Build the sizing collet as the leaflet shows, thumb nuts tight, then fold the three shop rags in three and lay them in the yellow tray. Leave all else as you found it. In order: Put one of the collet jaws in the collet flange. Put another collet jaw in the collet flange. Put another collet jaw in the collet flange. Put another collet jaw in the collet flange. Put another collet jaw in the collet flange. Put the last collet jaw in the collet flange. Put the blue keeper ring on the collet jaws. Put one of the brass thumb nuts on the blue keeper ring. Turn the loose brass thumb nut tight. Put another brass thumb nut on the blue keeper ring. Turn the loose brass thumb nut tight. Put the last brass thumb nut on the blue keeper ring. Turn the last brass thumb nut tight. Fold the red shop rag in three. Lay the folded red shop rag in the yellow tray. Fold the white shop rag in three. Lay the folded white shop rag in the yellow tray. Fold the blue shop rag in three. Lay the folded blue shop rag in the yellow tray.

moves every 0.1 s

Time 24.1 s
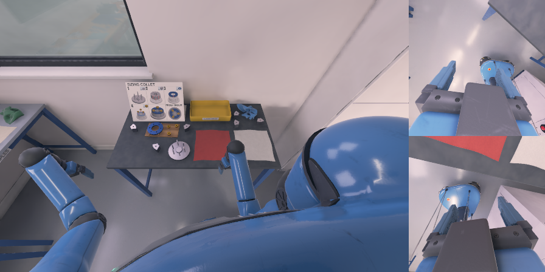C555 R535701333500600500592500538094e545654255 L351676308500600500592500538094e407638255

hold
B501500499
B504500498
B508500496
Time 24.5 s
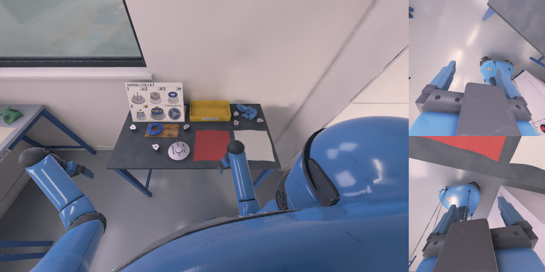C555 R534701334500600500592500538094e545654255 L351676308500600500592500538094e407638256

B513499494
B517499492
B521499491
B524499489
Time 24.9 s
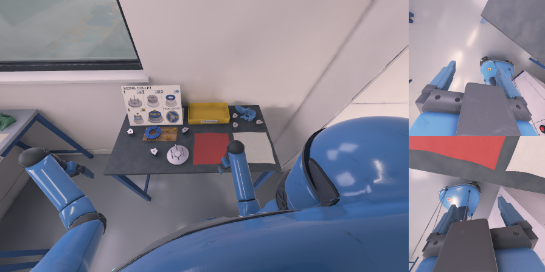C555 R535701333500600500592500538094e546654254 L351676308500600500592500538094e407638254

B526499487
B528499486
B531498485
B533498484
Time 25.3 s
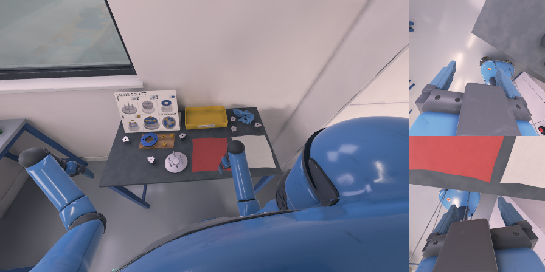C555 R535701334500600500592500538094e546654254 L351676308500600500592500538094e408638254

B535498483
B536498483
B537498483
L500500500 B536499483
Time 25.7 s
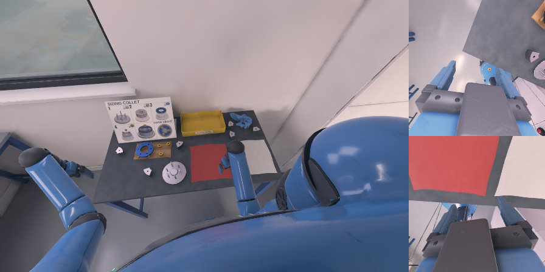C555 R535701333500600500592500538094e546654255 L351676308500600500592500538094e407638255

B536498482
B535498483
B534498484
B532499485
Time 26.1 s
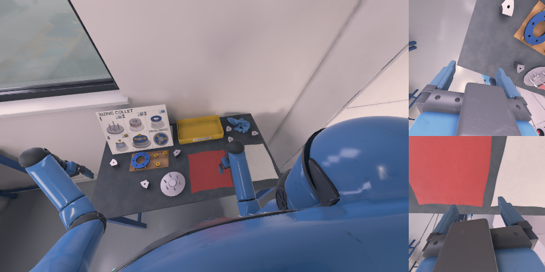C555 R535701333500600500592500538094e546654253 L351676308500600500592500538094e408638253

B530499485
B527499486
B524498488
B521499490
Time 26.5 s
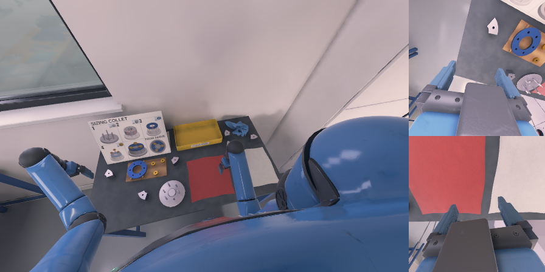C555 R535702333500600500592500538094e546654253 L351676307500600500592500538094e408638253

B518499492
B514500493
B510500495
B506500497
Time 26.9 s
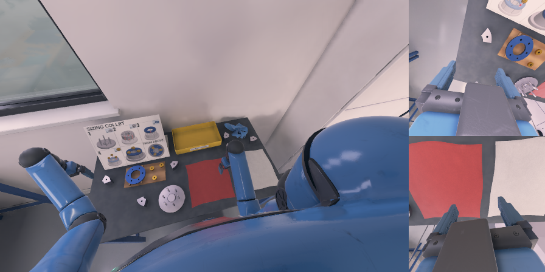C555 R535702333500600500592500538094e545654254 L351676307500600500592500538094e407638255

hold
hold
hold
hold
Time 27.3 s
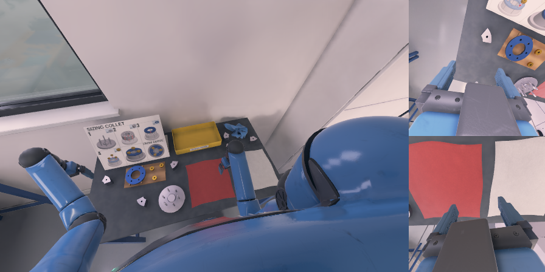C555 R534701334500600500592500538094e545654255 L351676308500600500592500538094e407638256

hold
hold
R500501501 L500501501
R500506500e500506500 L500506500e500506500
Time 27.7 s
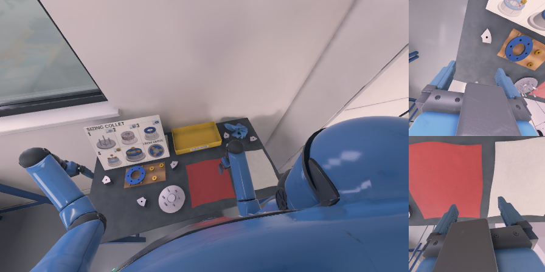C555 R535702333500600500592500538094e546654255 L351676308500600500592500538094e407638255

R500513499e500514500 L500513499e500514500
R500518499e500519500 L500518499e500519500
R500517500e500519500 L500517500e500519500
R500513500e500514500 L500512500e500514500
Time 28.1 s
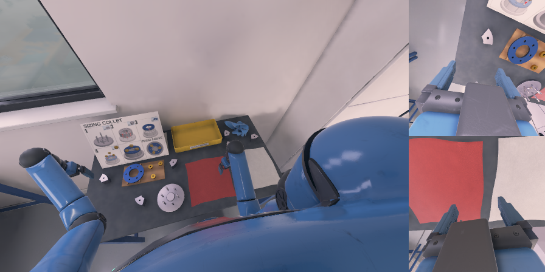C555 R535702333500600500592500538094e545653255 L351676308500600500592500538094e407638255

L500505500
hold
hold
hold
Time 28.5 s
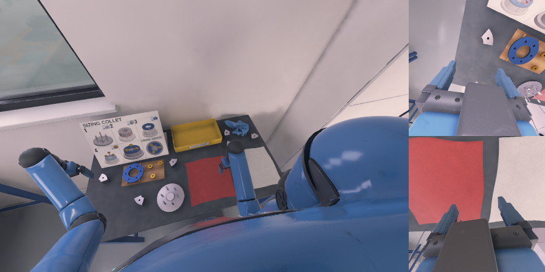C555 R535702333500600500592500538094e545654255 L351676308500600500592500538094e407638255

hold
L500503502500498500466
L500508505500495500500
L501515510500491500500
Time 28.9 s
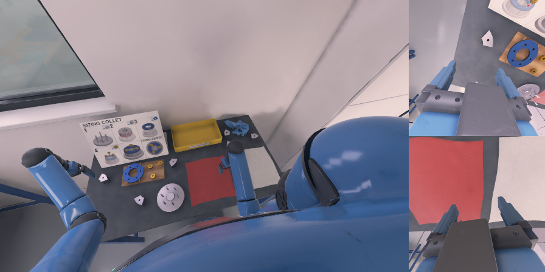C555 R535702333500600500592500538094e545654255 L351679309500600500590500544088e407638256

L502522513500488500500
L502524514500486500500
L502524513500486500500
L502524514501486500500
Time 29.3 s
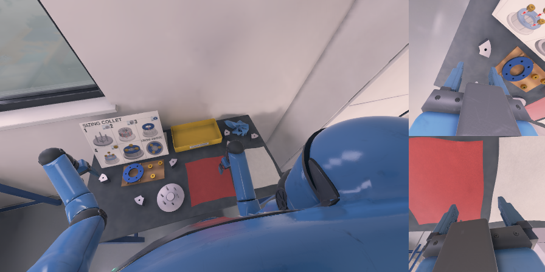C555 R535702333500600500592500538094e545654255 L352689315501600499579500561060e407637258

L502524514501486501500
L502524514500486501500
L502523513500487500500
L501516510501490500500
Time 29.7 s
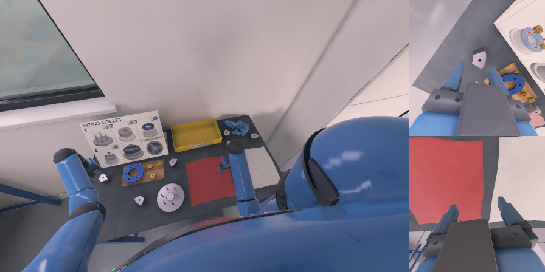C555 R535702333500600500592500538094e545654255 L352700321500600500565500576060e406634262

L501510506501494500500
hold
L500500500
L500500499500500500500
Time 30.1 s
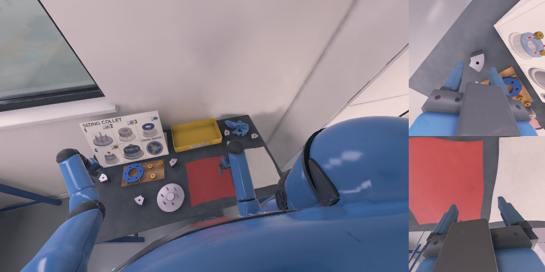C555 R535702333500600500592500538094e545654255 L352702322500600500562500579060e406633263

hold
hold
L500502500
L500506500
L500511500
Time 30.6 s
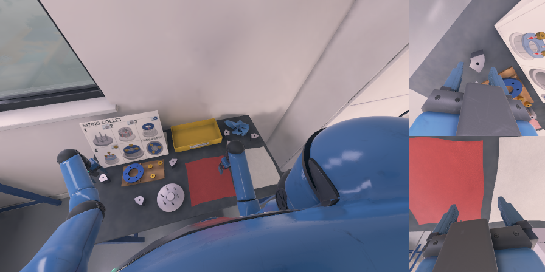C555 R535702333500600500592500538094e545654255 L352703322500600500562500579060e406633264

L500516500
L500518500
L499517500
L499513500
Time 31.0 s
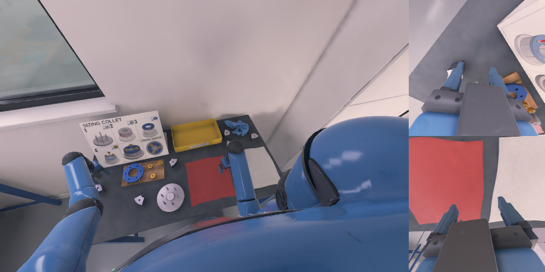C555 R534702333500600500592500538094e545654255 L352709323500600500562500579060e404631266

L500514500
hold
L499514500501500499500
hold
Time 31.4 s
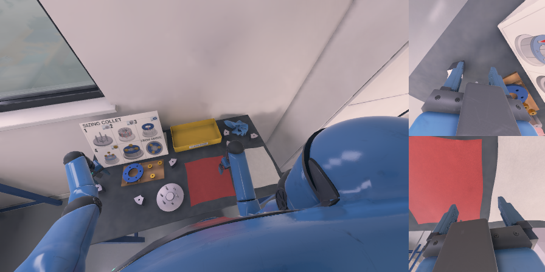C555 R534702334500600500592500538094e544654256 L351710323499600498561502579060e402630268

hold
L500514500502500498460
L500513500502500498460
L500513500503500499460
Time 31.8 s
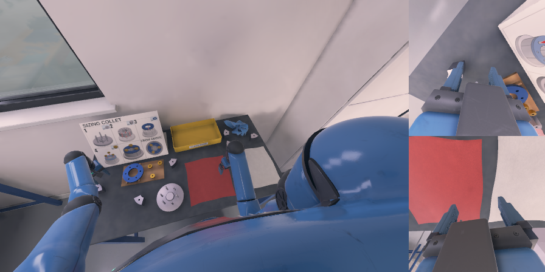C555 R534702334500600500592500538094e544654256 L351710323499600497561503579060e402630268

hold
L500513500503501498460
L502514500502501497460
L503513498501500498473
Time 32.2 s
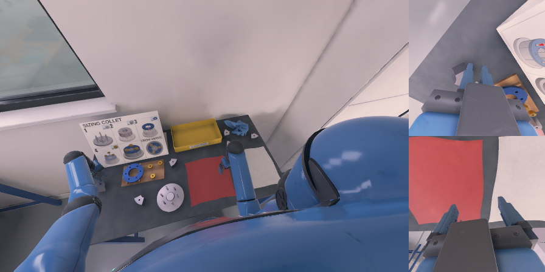C555 R534702334500600500592500538094e545654255 L351710324498600499562502579020e403629268

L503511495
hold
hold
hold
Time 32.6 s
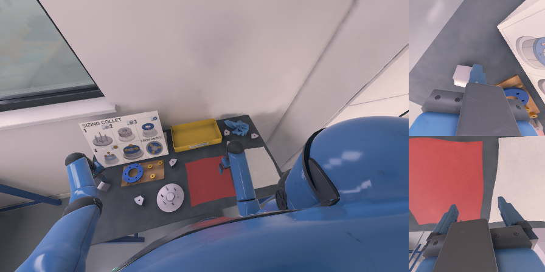C555 R535702333500600500592500538094e545654255 L352713323499600500561501579000e404630266

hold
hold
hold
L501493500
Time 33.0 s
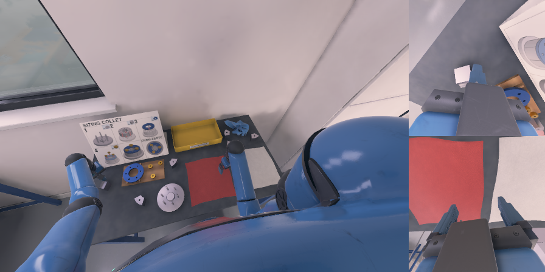C555 R535702333500600500592500538094e545654255 L352713322500600499561501579000e404631266

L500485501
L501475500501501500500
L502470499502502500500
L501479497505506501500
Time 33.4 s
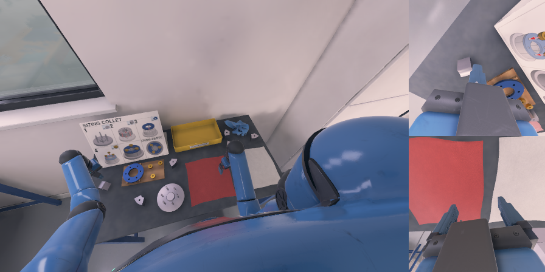C555 R535702333500600500592500538094e546654255 L353703322499600501563500578000e407634263

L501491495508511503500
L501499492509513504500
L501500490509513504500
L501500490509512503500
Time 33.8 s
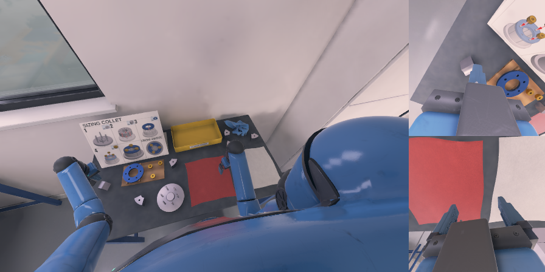C555 R535702333500600500592500538094e545654255 L353701319495599515576494565000e412641254

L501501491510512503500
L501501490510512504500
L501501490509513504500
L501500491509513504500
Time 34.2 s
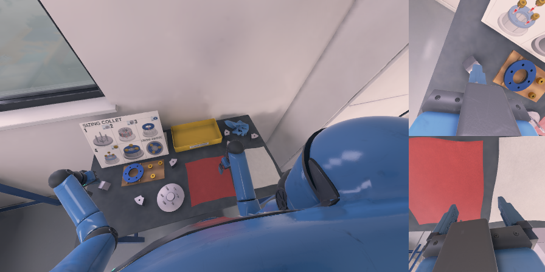C555 R535702333500600500592500538094e545654255 L353701315494595530587490548000e417646245

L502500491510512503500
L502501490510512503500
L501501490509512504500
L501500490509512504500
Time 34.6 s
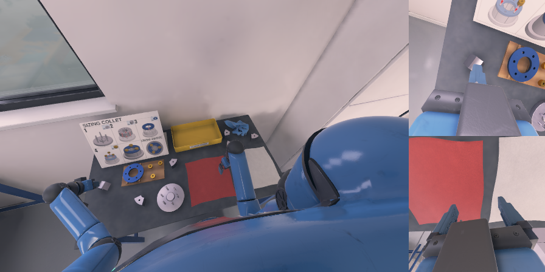C555 R535702333500600500592500538094e545654255 L354701311496589545595490529000e421649238

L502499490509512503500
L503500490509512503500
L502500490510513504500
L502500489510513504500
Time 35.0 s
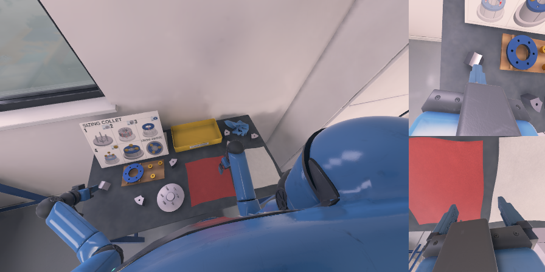C555 R535702333500600500592500538094e545654255 L355701306502582558599492508000e423651233

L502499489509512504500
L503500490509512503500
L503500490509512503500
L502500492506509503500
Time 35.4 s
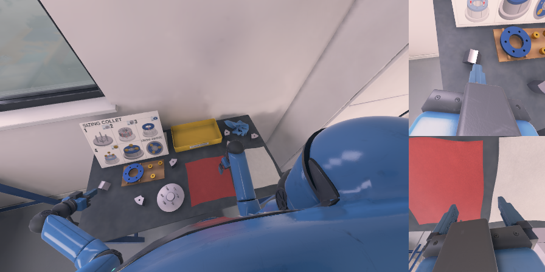C555 R535702333500600500592500538094e545654255 L356701302509573568599498489000e424651230

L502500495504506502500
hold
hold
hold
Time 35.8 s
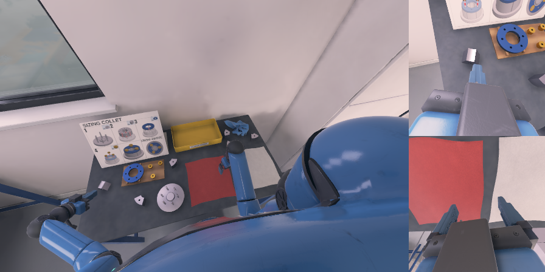C555 R535702333500600500592500538094e545654255 L357701300512571570599500483000e423651229

L499501501500500500540
L498502502500500500540
L498503502500500500540
L497504502500500500540
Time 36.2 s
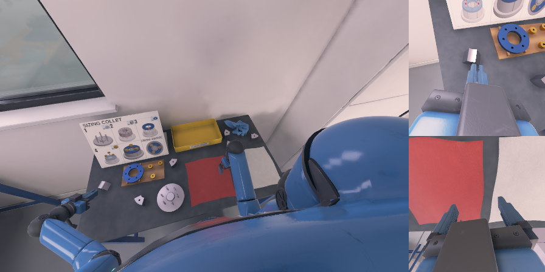C555 R535702333500600500592500538094e545654255 L356702301512571570599500483012e423651230

L497504502500500499540
L497504502500500500540
L497504502499500500540
L498504503499500500534
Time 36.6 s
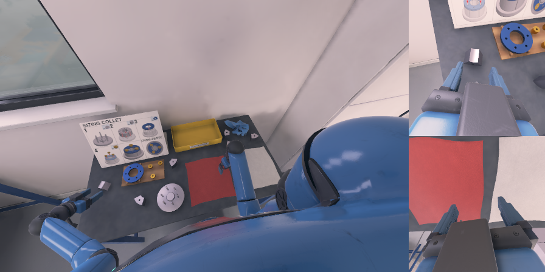C555 R535702333500600500592500538094e545654255 L355704302512571570599500483062e420650231

L498504503
L498504502
L498504502
L498504503
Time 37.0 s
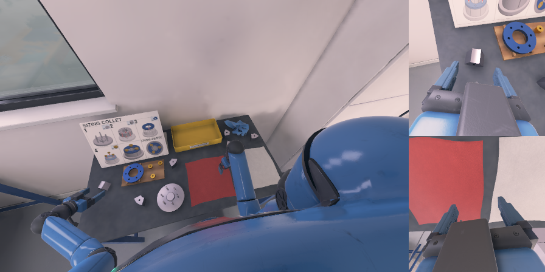C555 R535702333500600500592500538094e545654255 L354706303512571569599500483082e419650232

L498503503
L499504503
L499504503
L499504504
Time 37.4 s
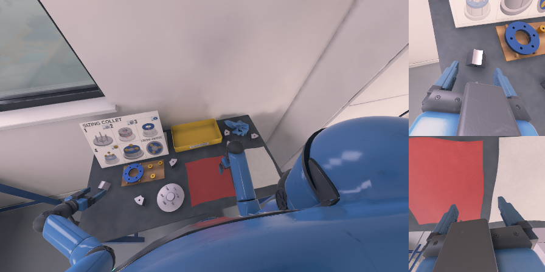C555 R535702333500600500592500538094e545654255 L353708305512571569599500483082e418649232

L500504504
L500504503
L500504503
L500503504
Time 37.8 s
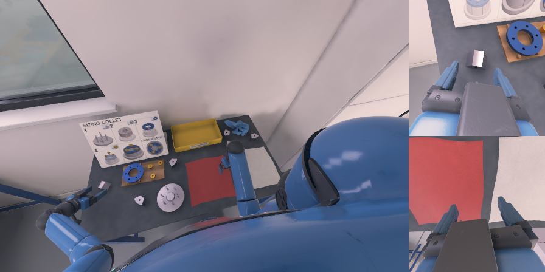C555 R535702333500600500592500538094e545654255 L353710306512571569599500483082e417649233

L501503504
L501504504
L501504504
L501503503
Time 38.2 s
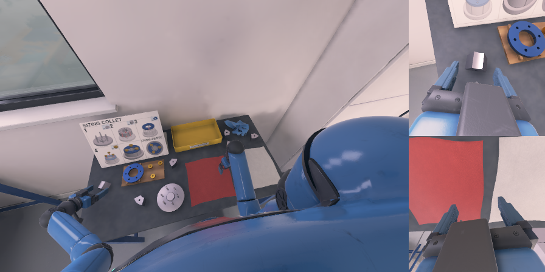C555 R535702333500600500592500538094e545654255 L353712308512571569599500483082e416648234

L501504503
L501504504
L500503504
L500503504
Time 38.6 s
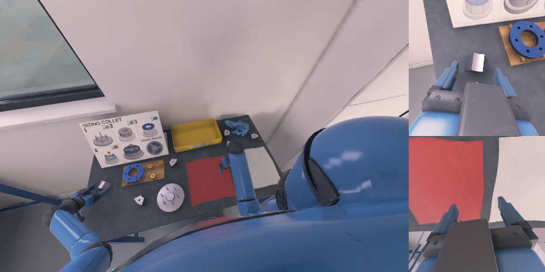C555 R535702333500600500592500538094e545654255 L353713310512571569599500483082e415648235

L501503504
L501504503
L501504503
L501504504
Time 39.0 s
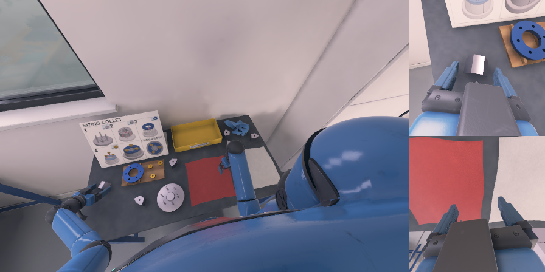C555 R535702333500600500592500538094e545654255 L354715312512571569599500483082e414647236

L501503504
L501503503
L500503503
L500502503
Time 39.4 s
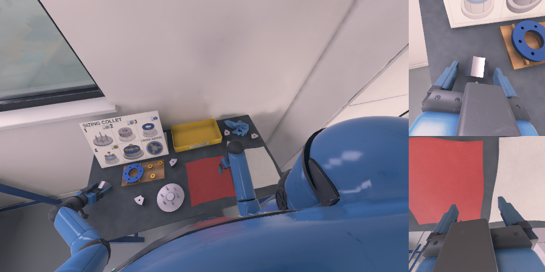C555 R535702333500600500592500538094e545654255 L354717313512571569599500483082e413647237

L500501501
hold
hold
L500500500500499500460
L500500500500500500460
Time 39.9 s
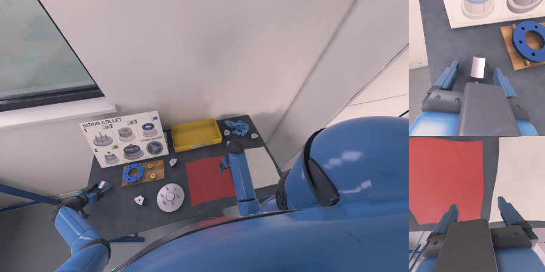C555 R535702333500600500592500538094e545654255 L354717313511571570599500484081e413647237

L500500500500500499460
L500500500500500499460
L501501500500500500460
L501501500500500500490
L501501500500500500490
L501501500500500500490
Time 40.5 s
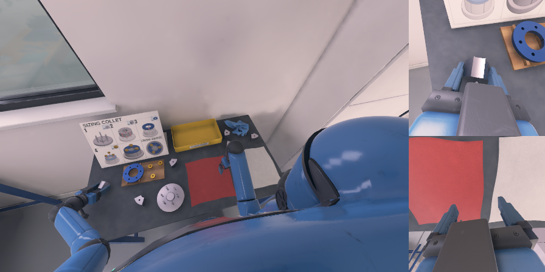C555 R535702333500600500592500538094e545654255 L354717314512571570599500484057e413647238

hold
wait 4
L501497498498501500500
L501492496495501501500
L501482493491502502500
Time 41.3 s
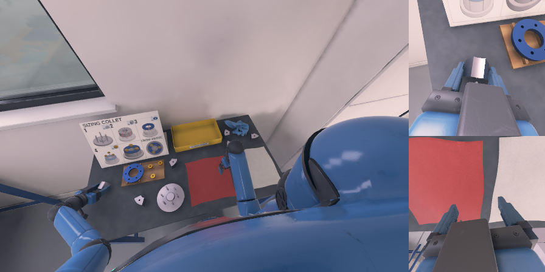C555 R535702333500600500592500538094e546654255 L355716313512573567599499483057e414647237

L502476489488503503500
L503479487487504503500
L504486487488506504500
L504492487488507505500
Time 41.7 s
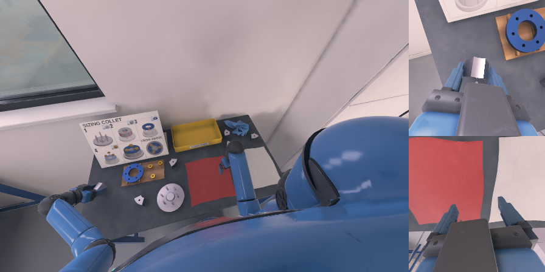C555 R535702333500600500592500538094e545654255 L355708308512585552598500478057e417648237

L504496487488507505500
L504496486488506504500
L505496486487506504500
L506497486487507505500
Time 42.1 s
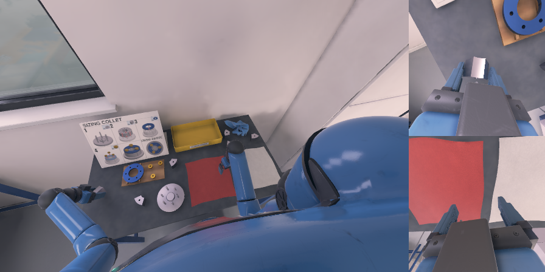C555 R535702333500600500592500538094e546654255 L357707302510594534595502468057e419649238

L505497485488507505500
L505498485488507505500
L505498486488507505500
L505499487488507504500
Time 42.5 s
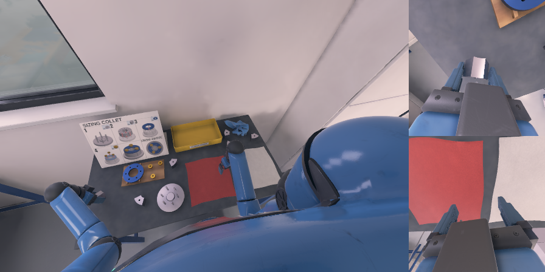C555 R535702333500600500592500538094e546654255 L360707294504599511590502456057e421649239

L505499487488506505500
L504499488488506507500
L503500489489506508500
L503500490490506508500
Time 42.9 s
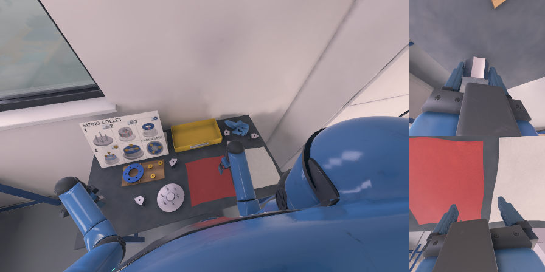C555 R535702333500600500592500538094e546654255 L361707289494600493585501448057e424650239

L503500491489506508500
L503500491489506509500
L503501491490506509500
L503502491490506509500
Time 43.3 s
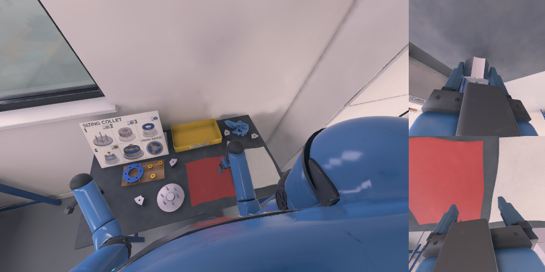C555 R535702333500600500592500538094e546654255 L362708285481596480580503440057e429651239

L503501491489506509500
L503501491489505509500
L503502492490505509500
L503502492490506509500
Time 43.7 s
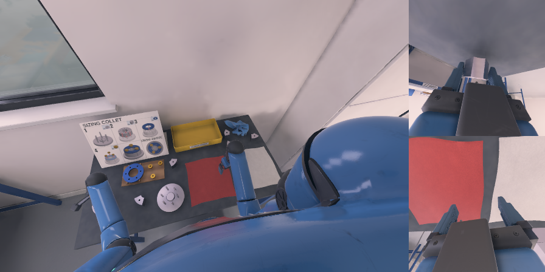C555 R535702333500600500592500538094e546654255 L363710281464587465573503432057e432652238

L503501492489506508500
L504501492489506508500
L503501492490505508500
L502500494493504507500
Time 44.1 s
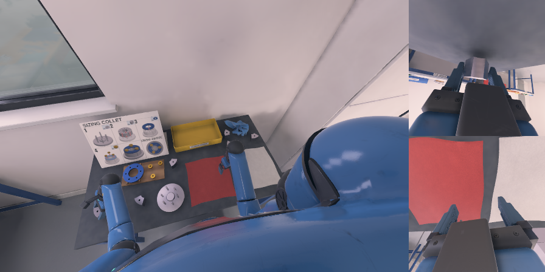C555 R535702333500600500592500538094e546654255 L365711278452576457567500426057e435652236

L502499497496503504500
L502499499498501502500
hold
L500498500
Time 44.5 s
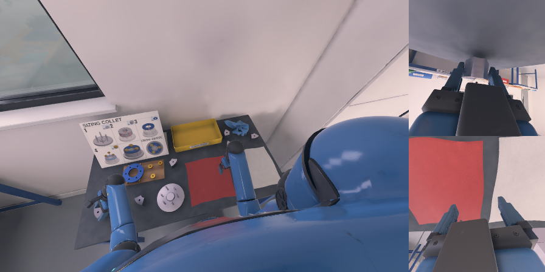C555 R535702333500600500592500538094e546654255 L365711277446571454565500424057e436653236

hold
hold
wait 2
L501498499
hold
